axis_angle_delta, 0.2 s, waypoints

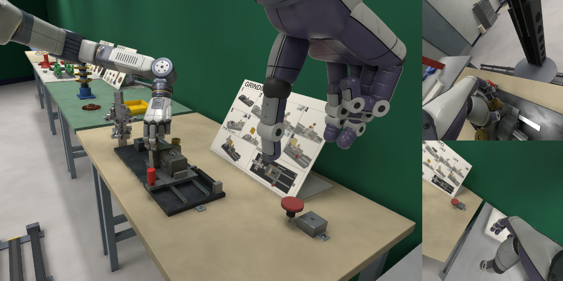R 501 -328 367, 0 0 -100, 98 17 0, 71, tips 15 4 124, 23 90 126, 6 90 125, -10 41 66, -22 39 59. L 439 272 119, 0 0 -100, 38 92 0, 29, tips 15 -25 124, 24 -68 125, 6 -69 125, -10 -42 58, -21 -41 52. Base. Camera 328 -535 466, 32 87 -38, 94 -33 4

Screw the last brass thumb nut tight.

right position: 0.0 0.0 0.0; rotation: -0.87 0.48 -0.14 0.1; gripper: 7.1; thumb: 0.0 0.0 0.0; index: 0.0 0.0 0.0; middle: 0.0 0.0 0.0; ring: 0.0 0.0 0.0; little: 0.0 0.0 0.0
left position: 0.0 0.0 0.0; rotation: -0.01 -0.01 1.00 27.8; gripper: 2.9; thumb: 0.0 0.0 0.0; index: 0.0 -0.1 0.0; middle: 0.0 0.1 0.0; ring: 0.0 0.2 0.5; little: 0.0 0.1 0.4
base: 0.0 0.0 0.0
